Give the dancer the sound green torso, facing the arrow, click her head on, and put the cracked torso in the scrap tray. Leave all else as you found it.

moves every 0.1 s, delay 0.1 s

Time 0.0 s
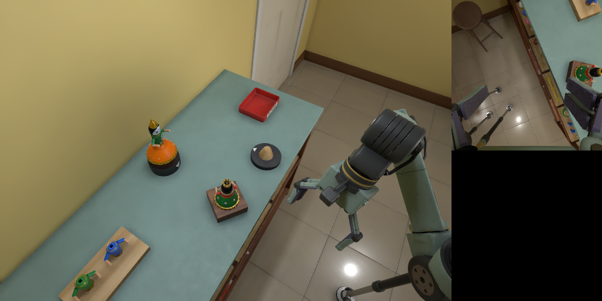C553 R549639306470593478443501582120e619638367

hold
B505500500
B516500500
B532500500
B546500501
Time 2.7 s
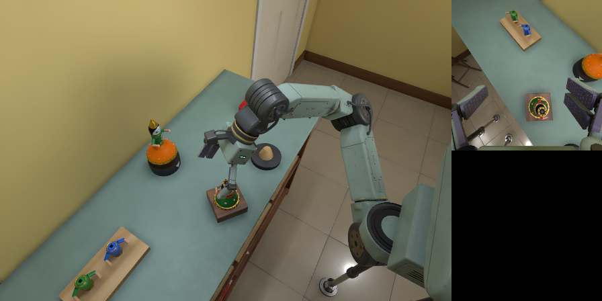C553 R488645343448584481471504596120e592637388

R462517572500520516500e522500501
R472515570501517515500e521499500
R483512558502513512500e518498499
R491508541502509509500e513499499
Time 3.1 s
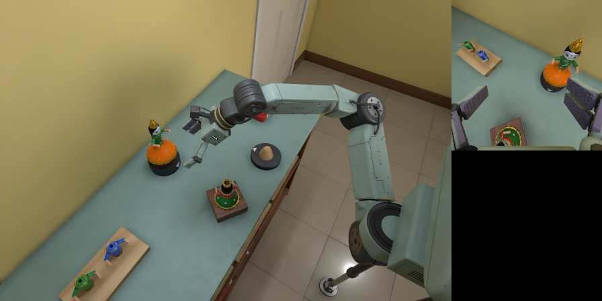C553 R471653372429570497498502600120e600636388

R496504524502505505500e508499499
hold
R500500502
hold
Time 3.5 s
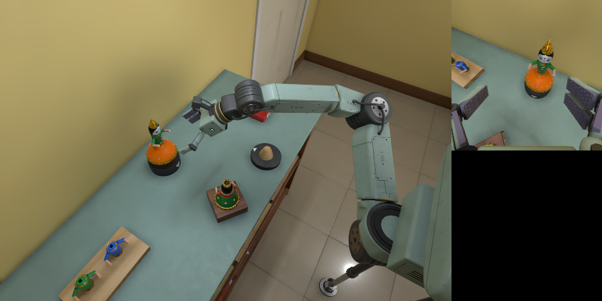C553 R469655384424565505506500600120e603636388

hold
R496502503500504500460e497499500
R492505506500508501460e492498500
R487508509500512501460e487499500
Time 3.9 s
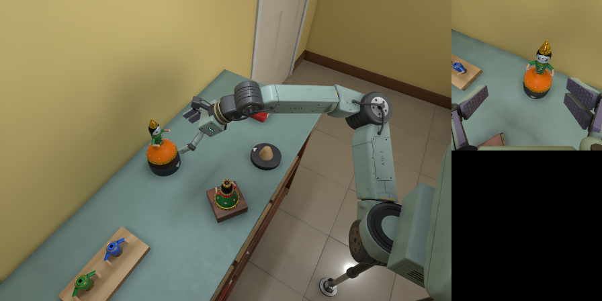C553 R468656385424564508510500599119e603636388

R484510512500515501460e482501500
R480511513501516501460e476503500
R477510514501515501460e471507501
R472506514500510501464e466517504
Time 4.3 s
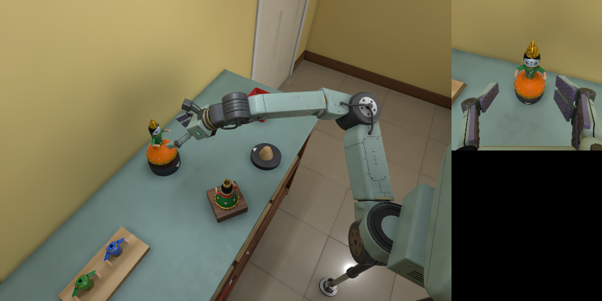C553 R460660390426563524531500595089e595636388

R469502514500505501500e464525505
R471501512e468519502
R475501509e475509498
R481500507
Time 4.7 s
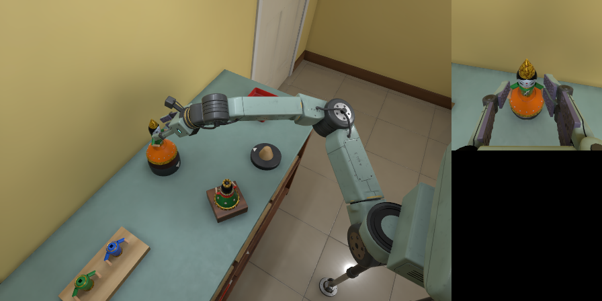C553 R448661395428563529537501593058e580644389

R485500506
R491499504
hold
hold
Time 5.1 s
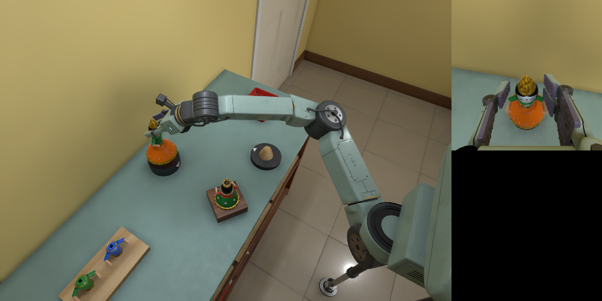C553 R443661398428563529537500593058e574645388

hold
R500500500500500500468
hold
hold
hold
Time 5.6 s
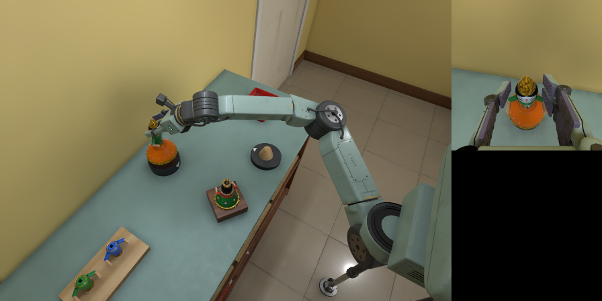C553 R443661398428563529537500593054e574645388

hold
hold
hold
hold
